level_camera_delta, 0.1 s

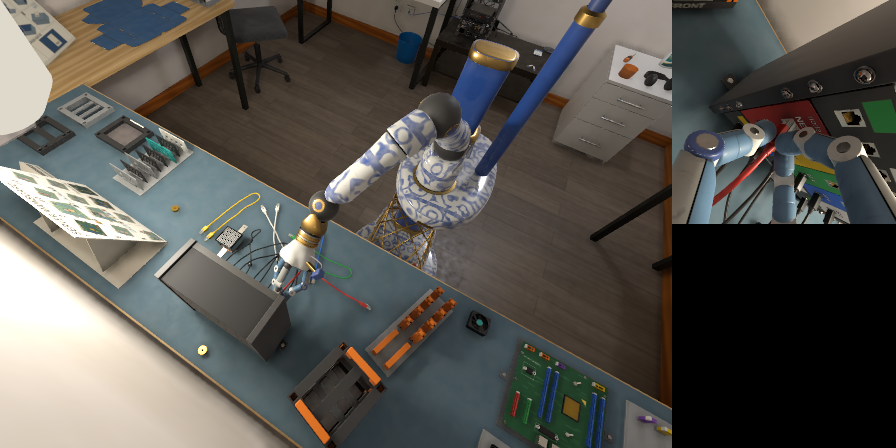R -92 774 265, -42 65 -63, -90 -37 21, 6, tips 0 -16 147, 1 1 140, -14 8 147. Base. Camera 953, 6 85 52, 100 -7 0

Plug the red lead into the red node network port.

R505507508490497506507t500496500i504502501m496501500 B500500500
